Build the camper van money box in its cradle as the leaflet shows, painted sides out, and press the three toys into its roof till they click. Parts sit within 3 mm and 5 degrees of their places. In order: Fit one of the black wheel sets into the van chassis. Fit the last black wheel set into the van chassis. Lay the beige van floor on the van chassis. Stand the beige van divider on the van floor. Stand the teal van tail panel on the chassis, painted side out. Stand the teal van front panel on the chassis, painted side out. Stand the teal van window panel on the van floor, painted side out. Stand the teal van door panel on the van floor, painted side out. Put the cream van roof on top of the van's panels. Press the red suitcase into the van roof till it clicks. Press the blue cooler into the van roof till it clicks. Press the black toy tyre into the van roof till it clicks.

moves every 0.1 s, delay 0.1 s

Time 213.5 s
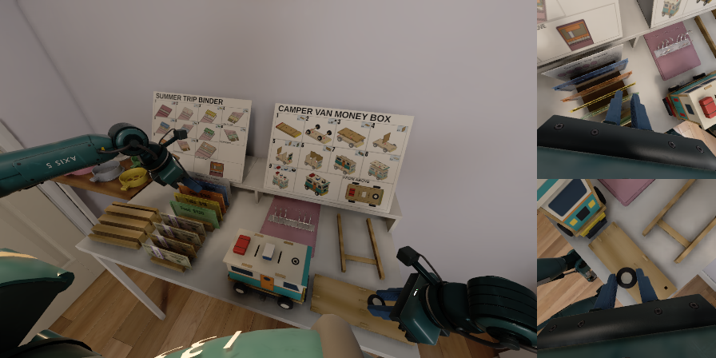C539 R554620293470589533573500569033e630547240 L448596360540587529559500419016e377546286 E516539

R455476519e479494554
R455475519e475491552
R455475519
R455475518
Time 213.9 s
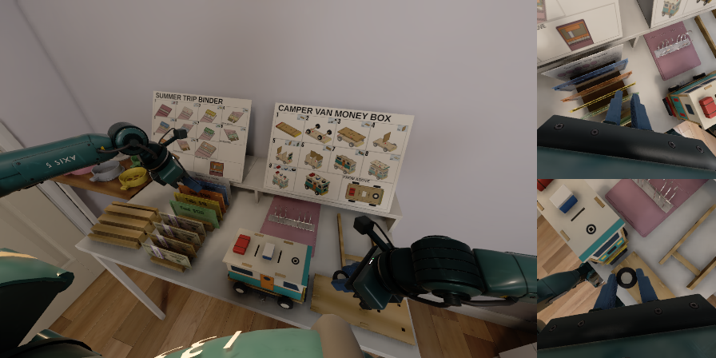C539 R534609301470589533573499569033e619543263 L448595360540587529559500419016e377546285 E516539

R456477518
R464488515
R474500511e478499521
R486507506
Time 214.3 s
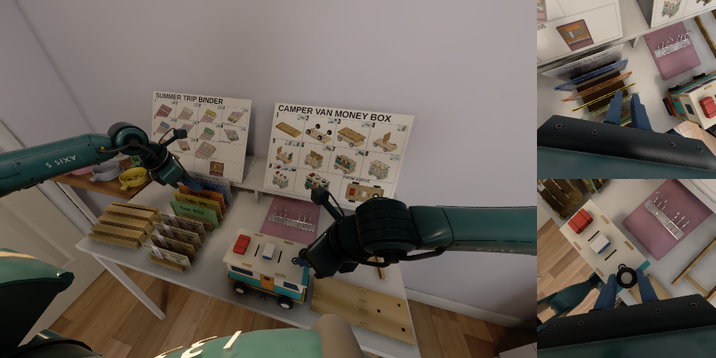C539 R517602308470589533573500568033e606542277 L448595360540587529559500419016e377546285 E516539

R496509502
R500507500
R501503500500499500500
hold
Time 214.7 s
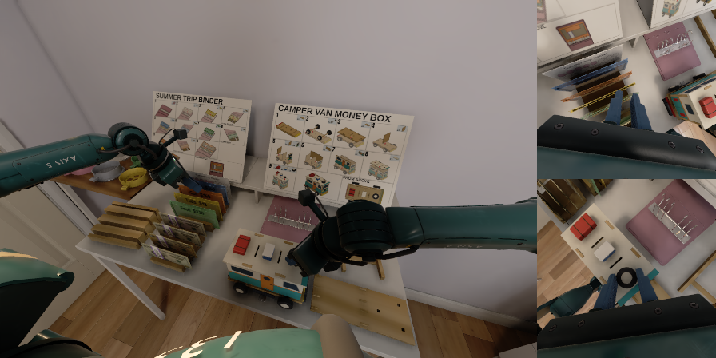C539 R514605309469589533572499569033e604543278 L448596360540587529559500419016e377546285 E516539

hold
hold
R500501500
R501503500499500500500
R501505500
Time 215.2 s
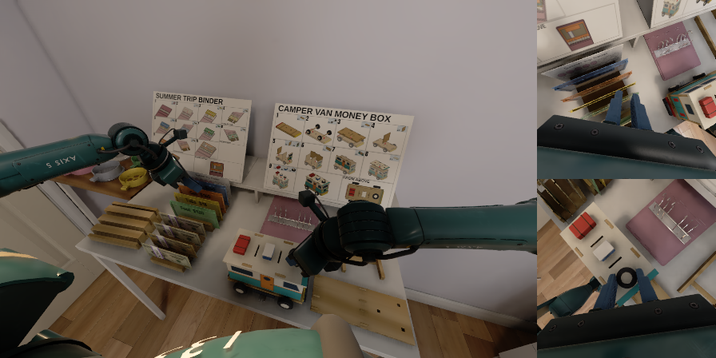C539 R515606309469590532572500569033e605544278 L448596360540587529559500419016e377546285 E516539

R500506500499500499500
R500506500
R500506500
R500505500
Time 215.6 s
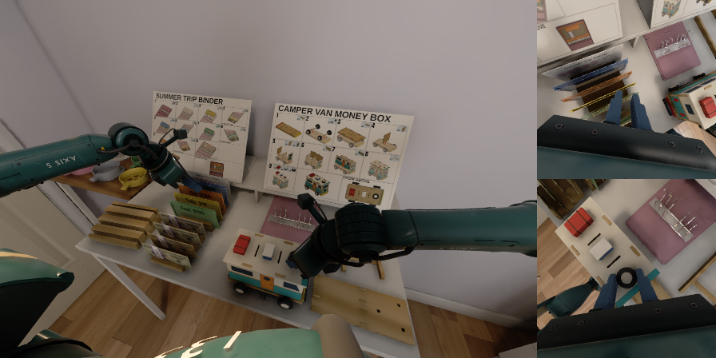C539 R515609309470590532572500569033e604545278 L448596360540587529559500419016e377546285 E516539

R501506500
R500506500
R500508500
R500508500
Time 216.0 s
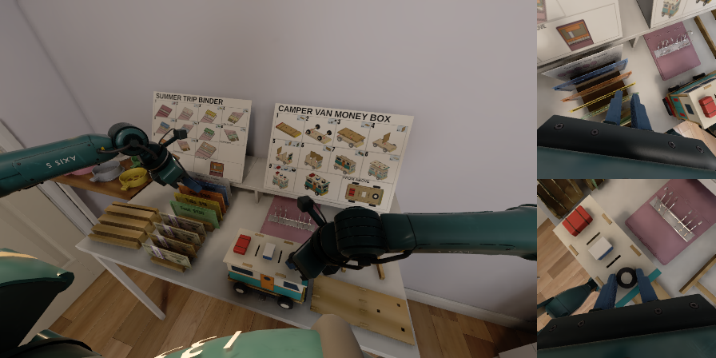C539 R515610310470590532572499569033e604546278 L448595360540587529559500419016e377546286 E516539

R500500500
hold
R500500501500500500500
hold
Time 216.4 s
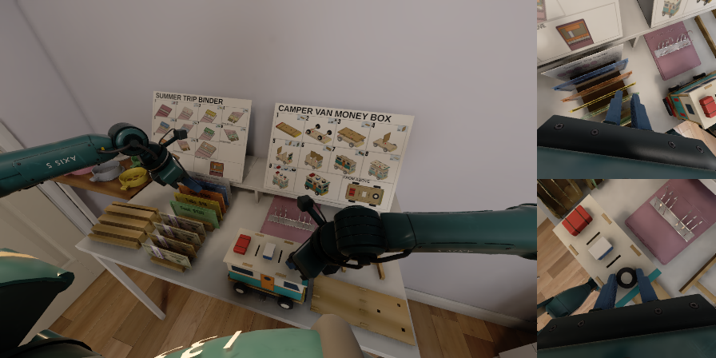C539 R515609309470590532572500569033e604546278 L448596360540587529559500419016e377546286 E516539

hold
hold
R500500500500500500513
hold
hold
